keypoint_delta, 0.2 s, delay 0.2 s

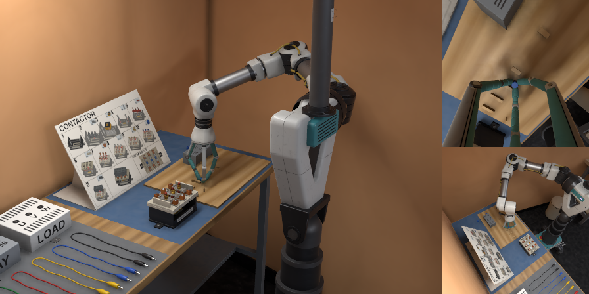R -43 1046 1985, 0 100 0, 91 0 -42, 11, tips 0 -13 199, 9 5 199, -10 6 199. Base. Camera 1886, 1 42 91, 100 -2 0

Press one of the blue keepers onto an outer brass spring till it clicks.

R498480494509501496490500505t500509497i486492494m513493494 B500500500
